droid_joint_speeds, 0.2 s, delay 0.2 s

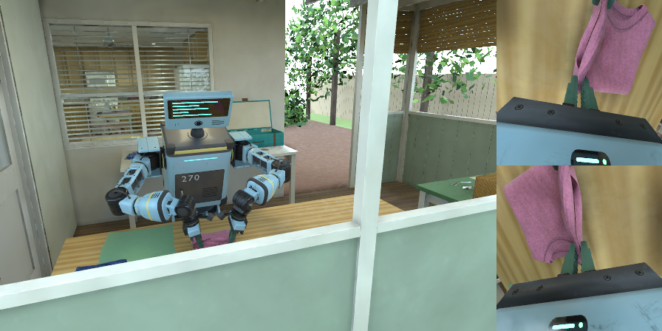R joints 94 31 -77 94 -92 84 157, 482 -85 848, -18 28 -94, 97 -10 -21, 8. L joints 108 22 -95 82 102 -76 -36, 502 47 849, -22 -23 -95, -97 9 21, 8. Torso joints 414. Base. Camera 1766 -305 1547, -91 32 -26, 33 94 -2

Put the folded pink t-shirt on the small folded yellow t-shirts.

[0.08, -0.02, 0.00, -0.03, -0.09, 0.01, -0.05, 0.93, 0.04, 0.00, 0.03, 0.01, -0.10, 0.08, 0.05, 0.93, 0.000, 0.000, 0.000, 0.00]
